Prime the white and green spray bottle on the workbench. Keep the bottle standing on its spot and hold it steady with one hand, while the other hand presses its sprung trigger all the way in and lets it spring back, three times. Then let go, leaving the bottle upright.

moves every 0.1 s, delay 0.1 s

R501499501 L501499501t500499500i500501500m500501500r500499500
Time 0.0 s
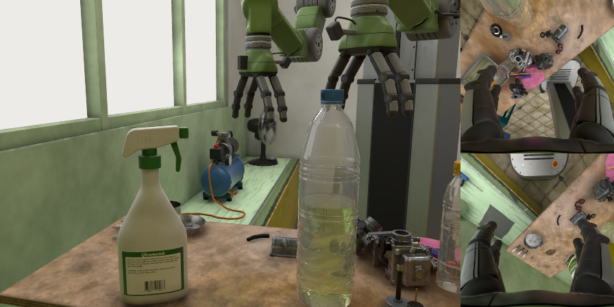C510 R516518492500600500551500414126t518426647i518574647m482574647r482426647e553472557 L559510430500600500449500586126t518574647i518426647m482426647r482574647e611464485

R499500501500498502500t500506500i500494500m500494500r500506500 L500500503499502500500t500494500i500506500m500506500r500494500
R496501500501494506500t500512500i500489500m500489500r500511500 L498501507499506501500t500488500i500512500m500512500r500488500
R494501499502491509500t500511500i500489500m500489500r500511500 L496502511498510502500t500489500i500512500m500512500r500488500
R493500499502488511500t500509499i500490499m500490499r500510499 L494502513497513503500t500496500i500501500m500501500r500499500
R501499501500500500500t500506500i500489500m500489500r500511500 L501499501500500500500t500492502i500515503m500515503r500485503
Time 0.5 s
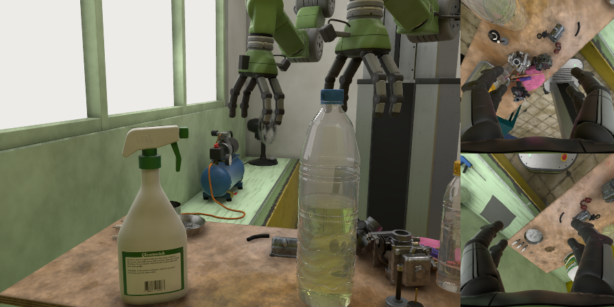C510 R514518491490600502559507420108t518438647i518562647m482562647r482438647e554473557 L557511433498600498459501591107t518562647i518438647m482438647r482562647e613465486

Rt500505500i500489500m500489500r500511500 Lt500480502i500533501m500533501r500467501
Rt500505500i500495500m500495500r500505500 Lt500471500i500546497m500546497r500454497
Rt500507500i500496500m500496500r500504500 Lt500474497i500538493m500538493r500462493
Rt500498500i500496500m500496500r500504500 Lt500483496
Rt500500501i500492500m500492500r500508500 Lt500522499i500468501m500468501r500532501
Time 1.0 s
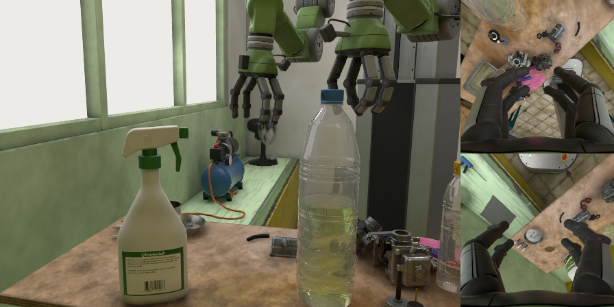C510 R514518491492600502557506418087t518448647i518551647m482551647r482449647e554473557 L558510433499600498457501590032t518531647i518483645m482483645r482517645e613465486

Rt500511501i500479499m500479499r500521499 Lt500517500i500469503m500469503r500531503
Rt500504500i500502500m500502500r500498500 Lt500518500i500468501m500468501r500532501
Rt500502499 Lt500511500i500481499m500481499r500519499
Rt500497499 Lt500511500i500485500m500485500r500515500
Lt500508500i500491500m500491500r500509500
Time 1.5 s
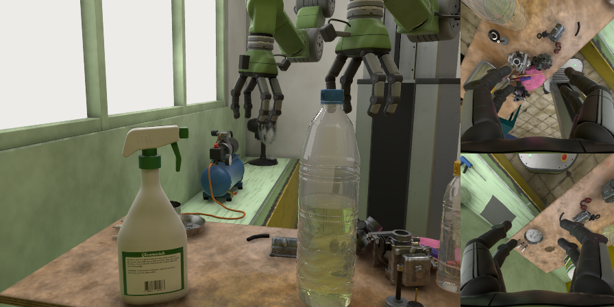C510 R514518491492600501557506418080t518451647i518547647m482547647r482453647e554473557 L558510433499600498457501590091t518554647i518447647m482447647r482553647e613465486

hold
Lt500501500
hold
R499500501500499501500 L499501502500502500500
R495500501500495505500 L496503504500505500500
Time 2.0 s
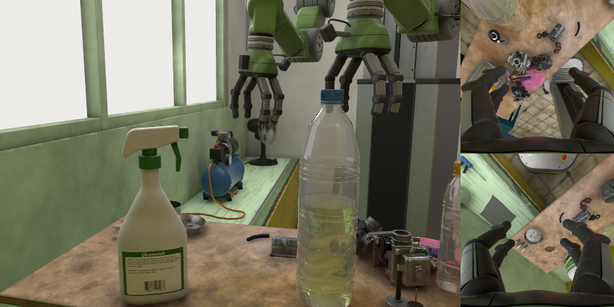C510 R514518491492600501557506418083t518450647i518550647m482550647r482450647e554473557 L558510433499600498457501590102t518559647i518441647m482441647r482559647e613465486

R490500500501491508500 L493505507499509500500
R487500499502489511500 L490507510499513500500
R485500499502487513500 L489508511500515500500
R485499498501486513500 L490508511500515500500
R485497497501486513500 L490508511499514500500
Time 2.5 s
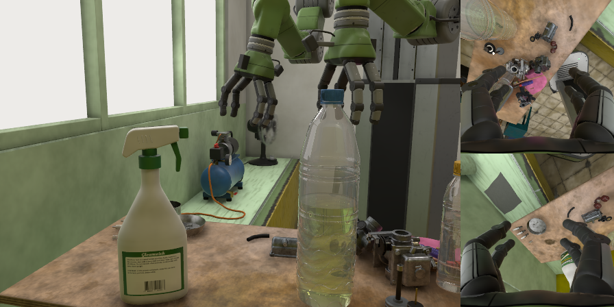C510 R507519490474597501570519431083t518450647i518550647m482550647r482450647e555473558 L553514437499600498478502597102t518559647i518441647m482441647r482559647e612467486

R485496496502487513500 L489507511499514500500
R485495495502487513500 L489506510499514500500
R485493494502487513500 L490506509499514500500
R485493494502486513500 L491507509498514500500
R486493493502486513500 L490506509498514500500
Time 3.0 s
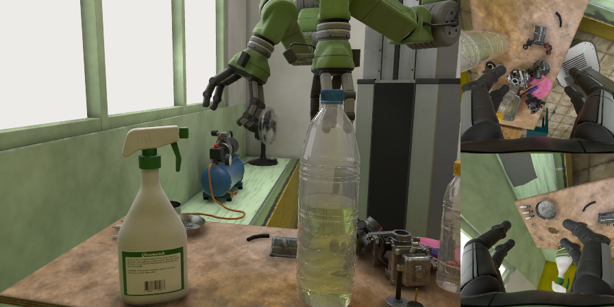C510 R498516487452588495578540452083t518450647i518550647m482550647r482450647e556475560 L546518442499600496505504600102t518559647i518441647m482441647r482559647e612469485

R486493493502487513500 L490505509498513500500
R486492493502487513500 L490504507498513500500
R486491492503487513500 L490504506497513501500
R486491491503487513500 L491504506497513501500
R486491491503487514500 L491504504497512500500
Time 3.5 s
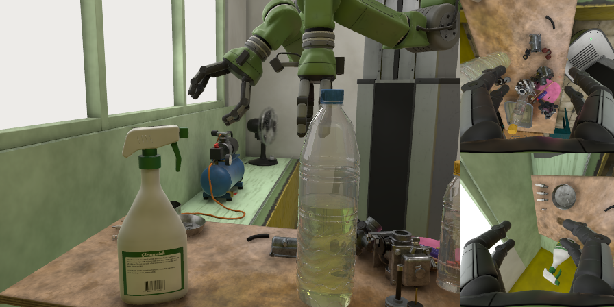C510 R489511482435575484576560475083t518450647i518550647m482550647r482450647e558476562 L540522445498600491530509595102t518559647i518441647m482441647r482559647e611470484

R486490491503488514500 L490503503496512501500
R486490491503488514500 L490503503496512501500
R487490491503488513500 L489502502495512501500
R488491491504487513500 L489502500495512501500
R488490491504487514500 L489501499494512501500
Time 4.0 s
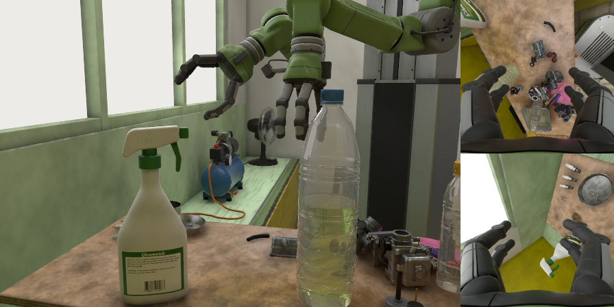C510 R480506476424558472561579496083t518450647i518550647m482550647r482450647e558477564 L534523446494599485551516584102t518559647i518441647m482441647r482559647e609472484

R488490491503488514500 L489500497494512502500
R488491490504488514500 L488500496494513502500
R489491490504488514500 L487499495493513502500
R490491490504488514500 L487499494492512502500
R491491490505488514500 L487498493492512502500
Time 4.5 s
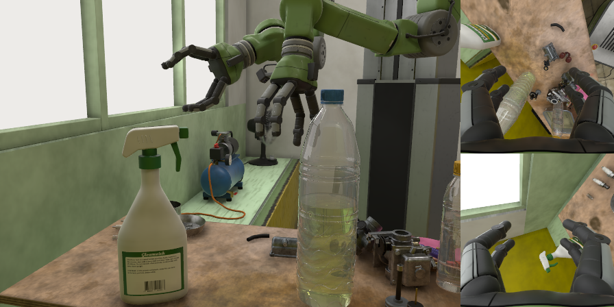C510 R473501469419540457537592515083t518450647i518550647m482550647r482450647e558478565 L527524443487596475569527567102t518559647i518441647m482441647r482559647e608474483

R492491490505489514500 L487497493491513502500
R493492489504489514500 L486497492491513502500
R493493489505488514500 L486496491491514501500
R494492488505488514500 L486495490490514501500
R495492488505488513500 L486495490490514502500
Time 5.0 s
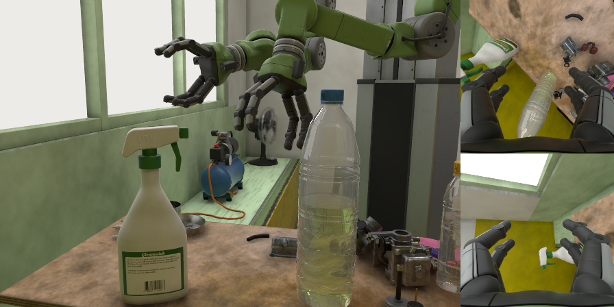C510 R469496462422523442507595529083t518450647i518550647m482550647r482450647e558478565 L519522438477590464582538542102t518559647i518441647m482441647r482559647e606475483

R496493488505488513500 L485494490490514502500
R497493488505489514500 L486494490489514501500
R498493487505488514500 L486493490489515501500
R498493485505488513500 L486493490489515500500
R499493486505488513500 L486493490489515500500
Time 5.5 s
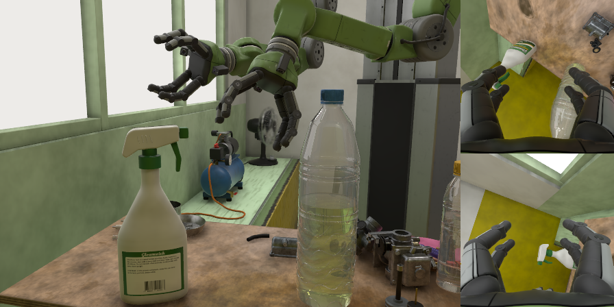C510 R467492454432511427475590536083t518450647i518550647m482550647r482450647e555477562 L510519432464582455589544509102t518559647i518441647m482441647r482559647e606476483

R500493486506488513500 L486493491490515500500
R501492486506488513500e486471487 L487493492489515500500
R503492484505488513500e486479487 L487494492489515500500e499505499
R503494484506488513500 L487494492489514500500
R502494484506488513500 L488494492489514500500
